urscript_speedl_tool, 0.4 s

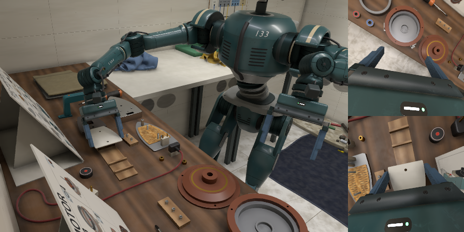R -199 514 773, 28 87 -41, -83 1 -56, 92. L 296 384 572, -28 87 -41, -83 0 56, 110. Base. Camera 558, 2 48 88, 100 -4 0

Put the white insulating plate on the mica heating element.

speedl(in_tool([0.055, -0.112, -0.069, 0.01, 0.00, -0.02]), a=5) # right
rq_move(56) # right
speedl(in_tool([0.000, 0.000, 0.000, 0.00, 0.00, 0.00]), a=5) # left
rq_move(0) # left
set_base([0.000, 0.000, 0.000])
